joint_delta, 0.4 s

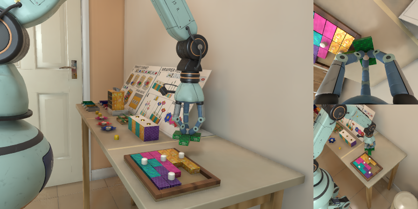R joints 3 31 107 0 34 -9, 466 -26 81, 1 0 -100, 99 10 1, 9, tips 0 -11 146, 11 6 146, -12 7 146. Torso joints 280. Base. Camera 82 -620 285, 41 89 -18, 91 -41 4

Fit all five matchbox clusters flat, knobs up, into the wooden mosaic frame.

R550485535511482790491t500517490i477487484m523488484
